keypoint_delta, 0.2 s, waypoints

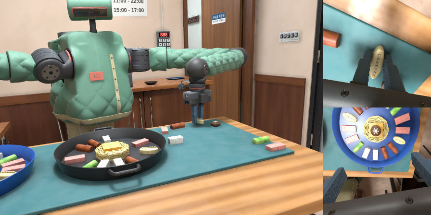R -521 22 607, 0 100 0, -81 0 -58, 110. L 136 282 1015, 0 100 0, 84 0 54, 21. Base. Camera 313, -1 22 98, 100 5 0

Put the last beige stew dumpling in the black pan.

R500500500 L498468498495500498503500503 B500500500
